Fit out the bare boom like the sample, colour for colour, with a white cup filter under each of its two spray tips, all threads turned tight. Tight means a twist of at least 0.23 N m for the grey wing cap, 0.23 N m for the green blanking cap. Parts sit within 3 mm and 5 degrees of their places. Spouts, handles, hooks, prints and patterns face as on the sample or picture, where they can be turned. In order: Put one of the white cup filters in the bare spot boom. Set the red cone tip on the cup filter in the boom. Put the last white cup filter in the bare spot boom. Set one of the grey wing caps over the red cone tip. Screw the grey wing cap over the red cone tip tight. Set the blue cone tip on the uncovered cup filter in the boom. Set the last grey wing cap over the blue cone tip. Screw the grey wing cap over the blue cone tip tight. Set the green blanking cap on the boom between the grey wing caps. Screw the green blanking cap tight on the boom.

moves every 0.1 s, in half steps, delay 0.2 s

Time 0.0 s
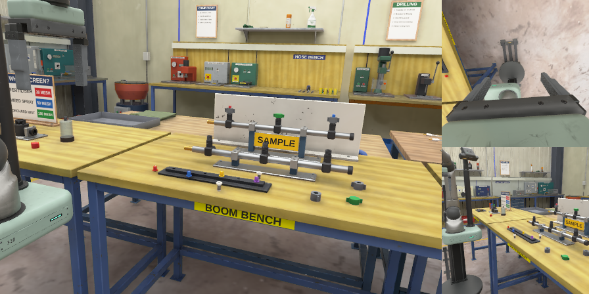C516 R429518390500600500465500406110e356471442

hold
B503500500
B512500500
B523500500
B535500500
B544500500
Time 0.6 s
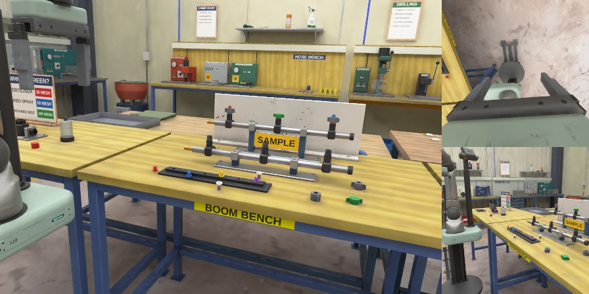C516 R432518389500600500465500406110e358471441

B552500500
B558500500
B562500500
B563500500
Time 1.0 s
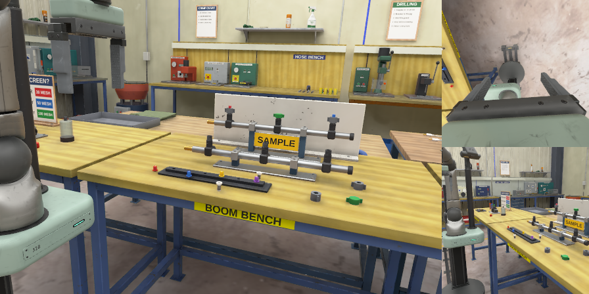C516 R452518382500600500465500406110e375471434

B563500500
B561500500
B556500500
B550500500
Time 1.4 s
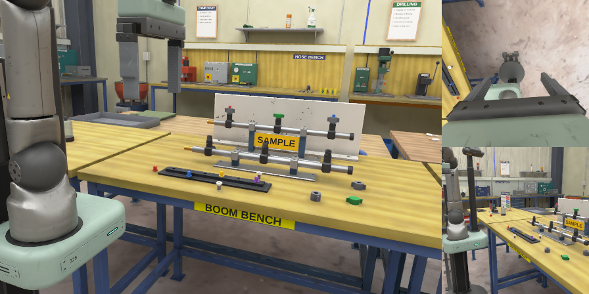C516 R478518372500600500465500406110e402471424

B542500500
B532500500
B519500500
hold
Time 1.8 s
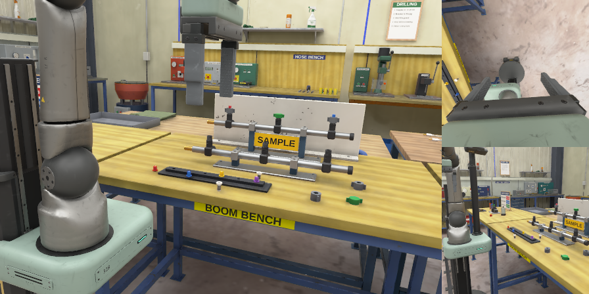C516 R499518364500600500465500406110e423471416

hold
R498510520500500500460
R501524540500500500460
R502536562500500500460
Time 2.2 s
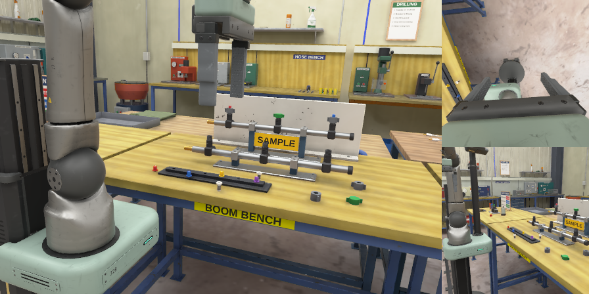C516 R501518364500600500465500406110e428471415

R501544578500500500460
R503548588500500500465
R503550588
R503550588
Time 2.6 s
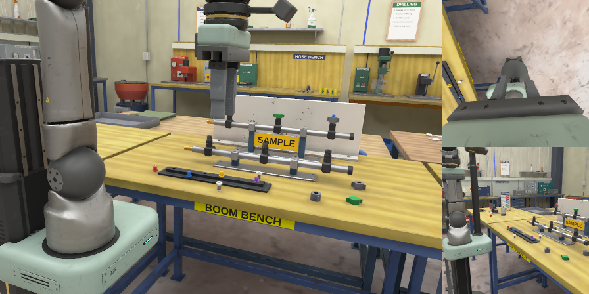C516 R501527379500600500465500406030e421471419

R502550589
R502552589500498500500
R502550589
R502550589
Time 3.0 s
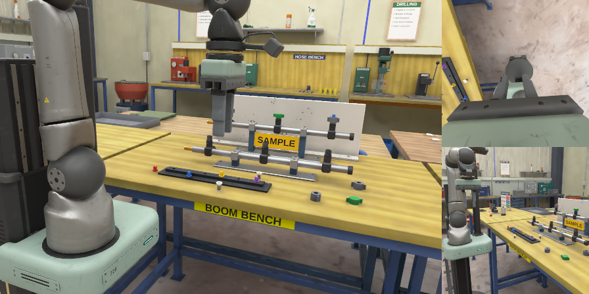C516 R502538399500600500465499406030e415471423

R502550589
R502550589
R502550589
R502552589
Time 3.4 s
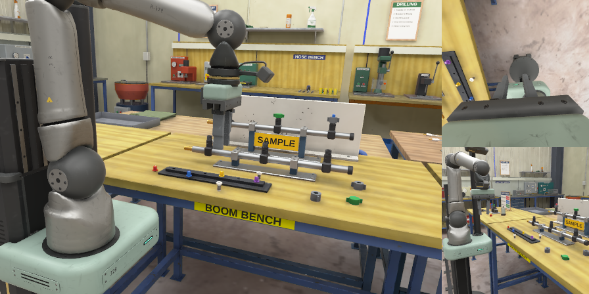C516 R502550419500600499466499406030e414471424

R502552589
R502550589501498499500
R503550590
R502550589
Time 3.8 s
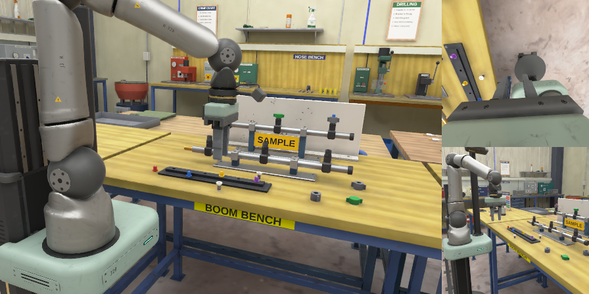C516 R502562439500600499466499406030e418471423

R502550589
R500552588
R503556585
R503556571
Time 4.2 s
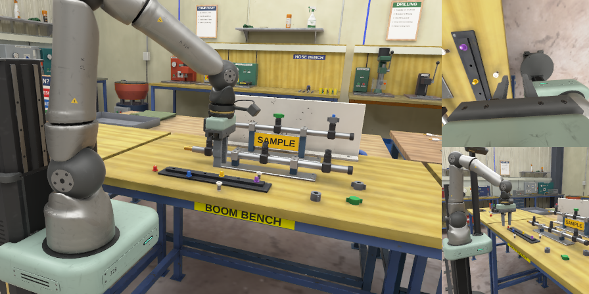C516 R502573459500600499466499406030e430471422

R501554555
R500542533
R501530514
R500516503
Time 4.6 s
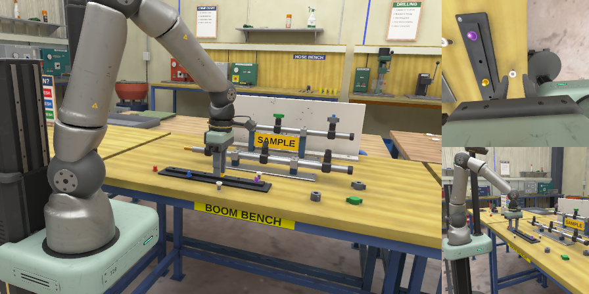C516 R502585474500600499466499406030e447474423

hold
hold
hold
hold
hold
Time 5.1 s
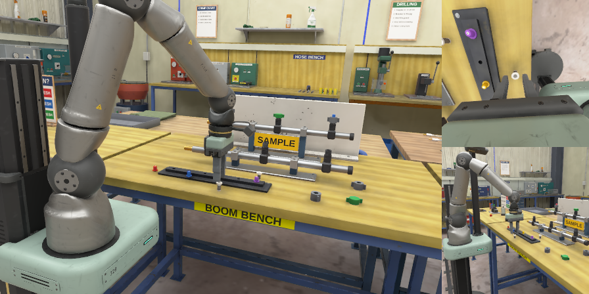C516 R502588474500600500466500406030e451475424

R500508500
R503516500
R503518500
R500514500
hold
